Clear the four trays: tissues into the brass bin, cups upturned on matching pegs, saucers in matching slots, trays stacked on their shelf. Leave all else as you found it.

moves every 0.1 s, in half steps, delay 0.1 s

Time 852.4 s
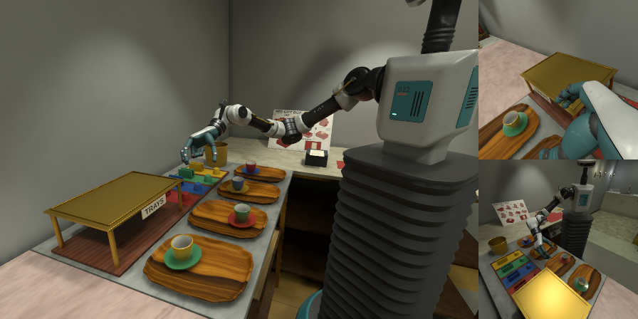C519 R471564426513567427402500482075t515502624i524592625m506592625r490540566l479539560e565552495

hold
hold
B502503500
B507510500
B515521500
B522532499
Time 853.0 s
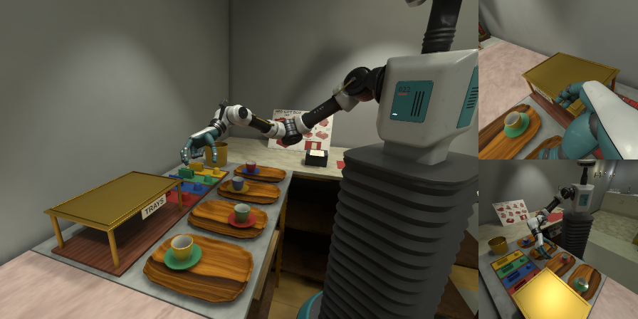C519 R471564423513567427402500482075t515502624i524592625m506592625r490540566l479539560e564552493

B528541499
B533546500
B535550500
B535550499
B534548499
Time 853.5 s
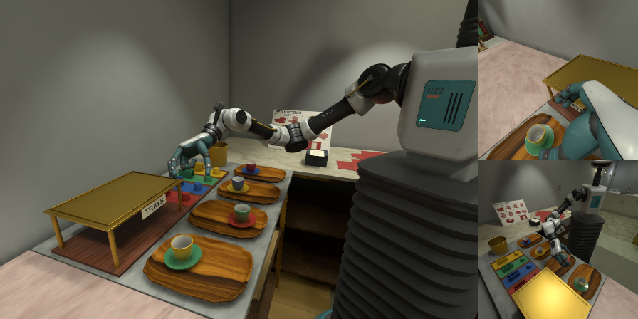C519 R469564393513567427402500483075t515502624i524592625m506592625r490540566l479539560e562553465

B531543499
B525536499
B519527500
R507498505500500500500 B511516500
hold
